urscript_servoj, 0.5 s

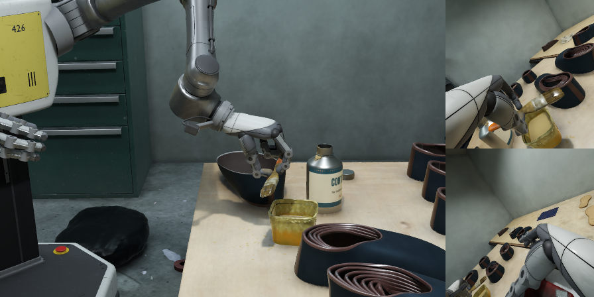R joints 25 57 -6 117 -122 47 -92, 626 -197 298, 37 86 -35, 92 -38 3, 104, tips 9 -10 133, 25 112 135, 7 113 135, -11 113 131. L joints 107 37 -125 79 -122 63 -64, 786 237 141, 29 22 -93, -76 -54 -36, 0, tips 18 -38 122, 19 -60 123, 7 -48 68, -11 -46 61. Torso joints 467. Camera 1698 -729 644, -70 63 -32, 68 74 -3
servoj([0.4389, 0.9986, -0.0960, 2.0497, -2.1311, 0.8157, -1.6070]) # right
rq_move(0) # right
set_thumb([0.009, -0.010, 0.133]) # right
set_index([0.025, 0.112, 0.135]) # right
set_middle([0.007, 0.113, 0.135]) # right
set_ring([-0.011, 0.113, 0.131]) # right
servoj([1.8716, 0.6539, -2.1818, 1.3722, -2.1272, 1.0935, -1.1100]) # left
rq_move(255) # left
set_thumb([0.018, -0.038, 0.122]) # left
set_index([0.019, -0.060, 0.123]) # left
set_middle([0.007, -0.048, 0.068]) # left
set_ring([-0.011, -0.046, 0.061]) # left
set_torso([0.467])

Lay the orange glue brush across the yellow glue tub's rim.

servoj([1.8103, 0.7224, -2.1811, 1.2949, -2.1620, 0.8723, -1.2506]) # left
set_thumb([0.018, -0.045, 0.119]) # left
set_index([0.020, -0.055, 0.121]) # left
set_ring([-0.011, -0.045, 0.061]) # left
